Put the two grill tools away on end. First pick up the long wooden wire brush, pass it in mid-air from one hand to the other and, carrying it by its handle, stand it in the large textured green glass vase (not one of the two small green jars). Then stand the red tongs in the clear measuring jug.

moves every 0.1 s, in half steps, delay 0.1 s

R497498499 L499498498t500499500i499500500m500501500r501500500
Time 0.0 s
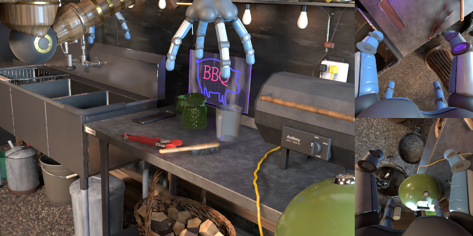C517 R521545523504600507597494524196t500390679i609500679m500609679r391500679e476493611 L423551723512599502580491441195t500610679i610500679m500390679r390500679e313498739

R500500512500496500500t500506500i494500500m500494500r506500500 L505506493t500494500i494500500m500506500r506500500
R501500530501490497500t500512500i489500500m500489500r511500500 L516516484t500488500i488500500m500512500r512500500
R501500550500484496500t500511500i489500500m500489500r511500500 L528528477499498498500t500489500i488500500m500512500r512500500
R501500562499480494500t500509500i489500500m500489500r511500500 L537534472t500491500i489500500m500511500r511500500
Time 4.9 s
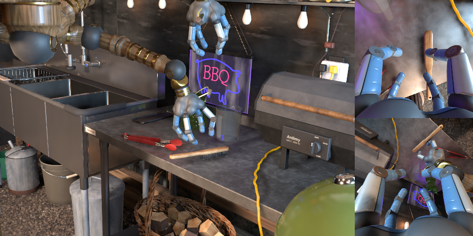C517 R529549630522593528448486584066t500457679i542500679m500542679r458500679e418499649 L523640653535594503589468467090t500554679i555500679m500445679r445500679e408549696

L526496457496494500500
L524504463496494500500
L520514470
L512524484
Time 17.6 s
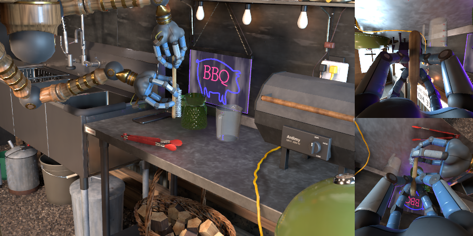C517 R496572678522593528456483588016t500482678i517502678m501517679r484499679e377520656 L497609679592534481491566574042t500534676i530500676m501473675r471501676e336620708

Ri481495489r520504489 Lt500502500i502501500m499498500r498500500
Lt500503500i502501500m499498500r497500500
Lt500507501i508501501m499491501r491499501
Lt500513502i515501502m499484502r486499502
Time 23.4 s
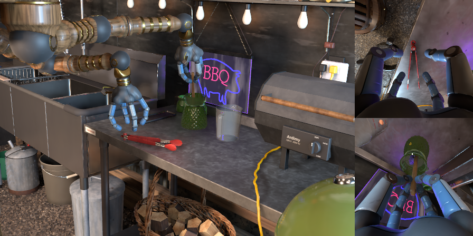C517 R519600740519593530442486580017t500481679i517500679m501517679r484499679e421538656 L450641686514599505462500593084t500552679i551500679m500449679r449500679e350585730

Rt500499500i502500500m499501500r499500500
Rt500499499i502499499m499502499r498501499
Rt500497499i503499499m499502499r498501499
Rt500491500i510499500m499510499r488501499
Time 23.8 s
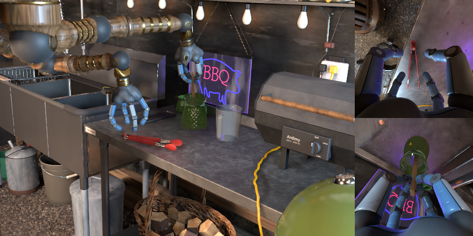C517 R519601740519594530442486580021t500479678i519500678m501520679r482499679e421538656 L450642686514599505462500593084t500552679i551500679m500449679r449500679e350585730

Rt500486500i515500500m500515500r482501499
Rt500483501i518500501m500518501r480501500
Rt500489501m500513501r487500501
hold
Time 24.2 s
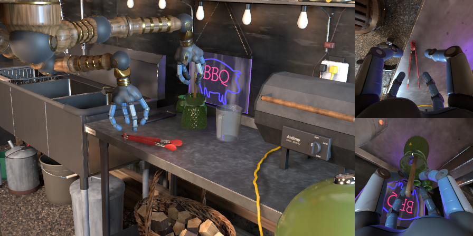C517 R519601740519594530442486580053t500463679i535500678m500535679r464500678e421538656 L450641686514599505462500593084t500552679i551500679m500449679r449500679e350585730

Rt500499500
R498488492t500496500i505500500m500505500r495500500
R497470488t500490500i510500500m500510500r490500500
R498452476t500486500i515500500m500515500r485500500
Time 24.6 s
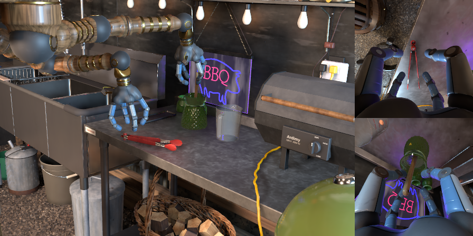C517 R518599740518593530442485580064t500458679i541500679m500541679r459500679e420537656 L450642686514599505462500593084t500552679i551500679m500449679r449500679e350585730

R497442460
R497440439m500507500
R497444420
R498450409
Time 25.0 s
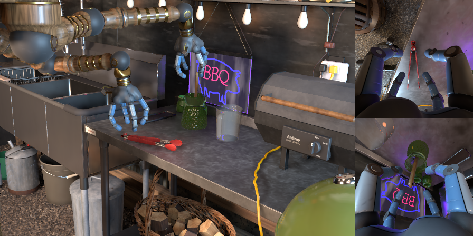C517 R518587730519593531442485580089t500446679i554500679m500554679r445500679e414531657 L450641686514599505462501593084t500552679i551500679m500449679r449500679e350585730

R498458402
R499462399
R499468396
R500472393
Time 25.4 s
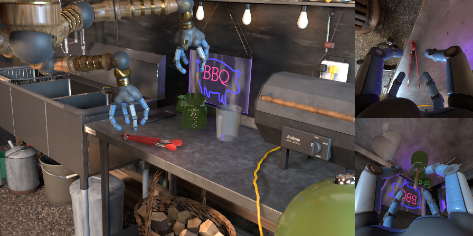C517 R518578709519593531442485580090t500446679i555500679m500555679r445500679e405525658 L450641686514599505462501593084t500552679i551500679m500449679r449500679e350585730

R498474394e497490499
R500478393
R499482392
R499482392
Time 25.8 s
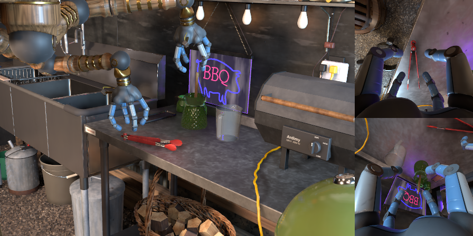C517 R517573686519593531442485580090t500446679i555500679m500555679r445500679e400521658 L450641686514599505462501593084t500552679i551500679m500449679r449500679e350585730

R499482392
R499484392
R499486392
R501488391
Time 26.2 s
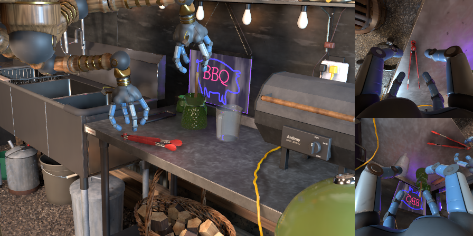C517 R517570663519593531442485580090t500446679i555500679m500555679r445500679e401517657 L450641686514599505462501593084t500552679i551500679m500449679r449500679e350585730

R501488391e535492496
R501490391e541492495
R501490391e544488493
R503490390
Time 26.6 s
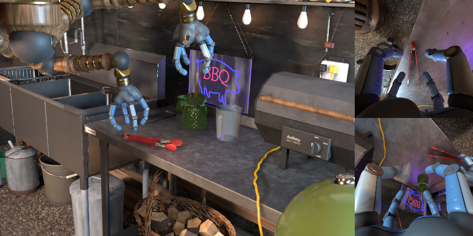C517 R517568640519593531442485580090t500446679i555500679m500555679r445500679e406513656 L450641686514599505462501593084t500552679i551500679m500449679r449500679e350585730

R501492391
R501492391
R499492392
R499494392
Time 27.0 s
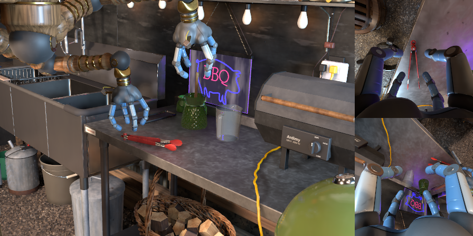C517 R517566617519593531442485580090t500446679i555500679m500555679r445500679e416509653 L450641685514599505462501593084t500552679i551500679m500449679r449500679e350585730

R499494392
R499494392
R499494392e577488469
R499496392
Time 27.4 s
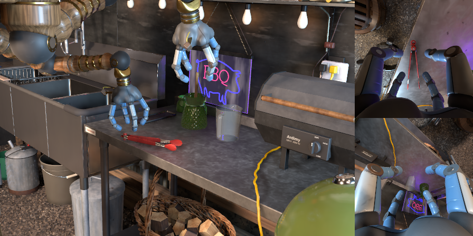C517 R517565594519593531442485580090t500446679i555500679m500555679r445500679e430503648 L450641685514599505462500593084t500552679i551500679m500449679r449500679e350585730

R499496392
R498496394
R498496394
R497496393498500501500
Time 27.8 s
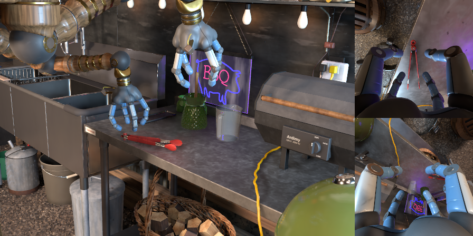C517 R517564571519593531442485580090t500446679i555500679m500555679r445500679e447498638 L451641685514599505462500593084t500552679i551500679m500449679r449500679e350585730

R497496393
R498498394
R497498395e572494433
R497496400e566496431
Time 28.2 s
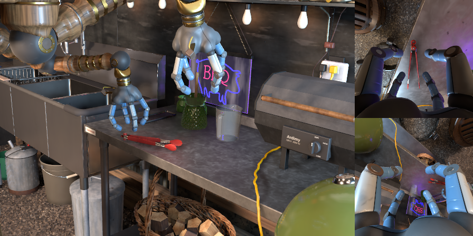C517 R517564547518593531442485580090t500446679i555500679m500555679r445500679e465493624 L451641685514599505462500593084t500552679i551500679m500449679r449500679e350585730

R497498407e558496433
R497498416
R496498426
R495496436
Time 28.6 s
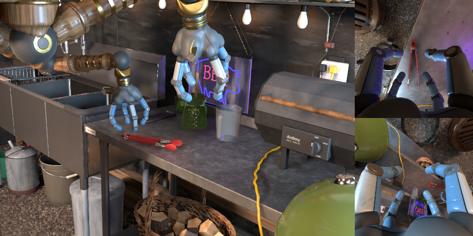C517 R517564527518593531442485580090t500446679i555500679m500555679r445500679e478491607 L451641685514599505462500593084t500552679i551500679m500449679r449500679e350585730

R494496443
R497498460
R496498481
hold
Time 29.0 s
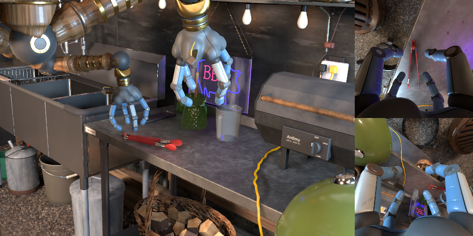C517 R517564516518593531442485580090t500446679i555500679m500555679r445500679e485490596 L451641685514599505462500593084t500552679i551500679m500449679r449500679e350585730

hold
hold
hold
hold
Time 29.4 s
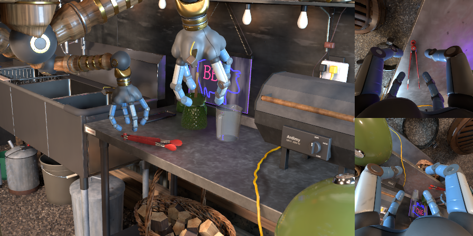C517 R517564517518594530442485580090t500446679i555500679m500555679r445500679e485490596 L451642685514599505462500593084t500552679i551500679m500449679r449500679e350585730

R497498502
R495498503
hold
hold
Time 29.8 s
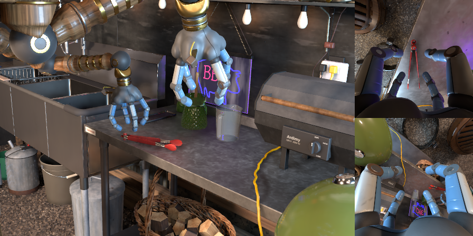C517 R517564517518594530442485580090t500446679i555500679m500555679r445500679e485490597 L451641685514599505462500593084t500552679i551500679m500449679r449500679e350585730

hold
L498518501
L502538503t500498500i497500500m500503500r503500500
L502544503i496500499m500504499r503500499
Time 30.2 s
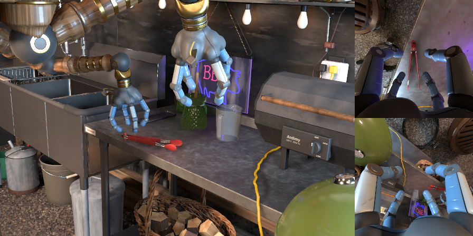C517 R517564517518594530442485580090t500446679i555500679m500555679r445500679e485490597 L451644685514599505462500593084t500552679i551500679m500449679r449500679e349585730

L499540503t500491498i485500496m500515496r514500496
L499534503t500497500i498500500m500502500r502500500
L498528501t500494499i492500498m500508498r508500499
L497518499t500501501i503500502m500497502r497500502
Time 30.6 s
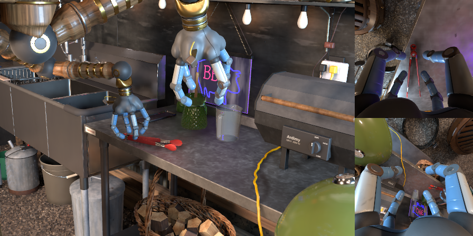C517 R517564517518594530442485580090t500446679i555500679m500555679r445500679e485490597 L452653686514599505462500593070t500546678i543500677m500457677r456500677e349589728

L497508499t500499500i498500500m500502500r501500500
L498504501t500493498i489500497m500511497r511500497
Lt500497501i497500501m500503501r503500501
L497502499t500498501i499500501m500502501
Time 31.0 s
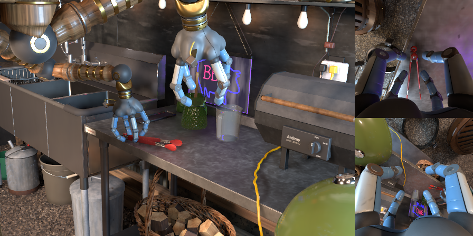C517 R517564517518594530442485580090t500446679i555500679m500555679r445500679e485490597 L452655686514599505462500593059t500542677i537500676m500463676r462500677e348591728

L497504499t500499502i500500503m500500503r500500503
Lt500496501i497500501m500503501r503500501
Lt500495500m500504500r505500500
Lt500495500i496500501m500506500r506500500
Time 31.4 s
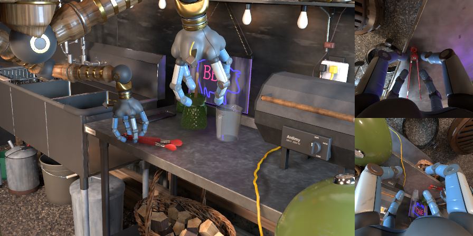C517 R517564517518594530442485580090t500446679i555500679m500555679r445500679e485490597 L452656686514599505462500593056t500539679i536500679m500464679r463500679e348591728

Lt500494500i496500501m500505500r506500500
Lt500495500i496500500m500505500r502500500
Lt500495500i495500500m500501500r500500499
Lt500495500i495500500
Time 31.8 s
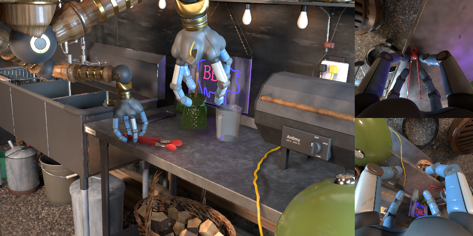C517 R517564517518594530442485580090t500446679i555500679m500555679r445500679e485490597 L452656686514599505462500593045t500532679i531500679m500468679r466501680e348591727

Lt500495500i495500500
Lt500495500i495500500
Lt500495500i500499500
Lt500497499i496500499m499505498r504499499
Lt500489494i484500492m499518492r517499493
